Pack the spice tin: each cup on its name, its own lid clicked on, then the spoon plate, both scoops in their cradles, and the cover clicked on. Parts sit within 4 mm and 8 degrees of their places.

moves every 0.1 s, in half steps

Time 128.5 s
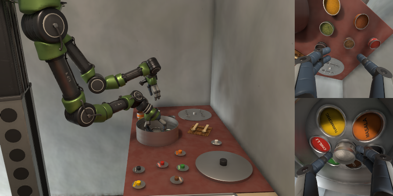C517 R509647574522595520405516526059t500462646i512537647m488537647e426589500 L508616643514598514458493590065t500542645i512459647m488460646e425581598

R499456498
R499426498
R505402493t500509500i500491500m500491500 L499500494500502500500
R516386480499504503500t500512500i500488500m500488500 L498506488500504500500
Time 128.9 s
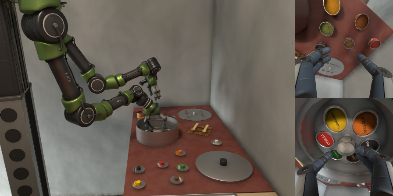C517 R509638573522595521405516526056t500463646i512536647m488536647e425589499 L508616643514598514458493590065t500542645i512459647m488460646e425581598

R533398456497512504500t500512500i500488500m500488500 L498520471500512500500
R556426432495522507500t500502499i500498499m500498499 L497536454501518502500
R572458407491528509500t500506498i500495499m500495499 L495554434501528502500
R581478395491532512500t500501500i500499500m500499500 L496570420504534503500
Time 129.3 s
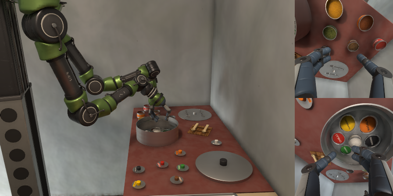C517 R517624564520597517407514535037t500473645i512527646m488527646e430588500 L508621637515598513466493594065t500542645i512459647m488460646e422583595

R579488387491532512500t500506499i500496499m500495499 L496578422503534501500
R574492383492534511500t500508499i500494499m500494499 L498584435503528501500
R569490381492532511500t500502500i500497500m500497500 L496574456500520500500
R564490377493532513500t500501500 L497558474
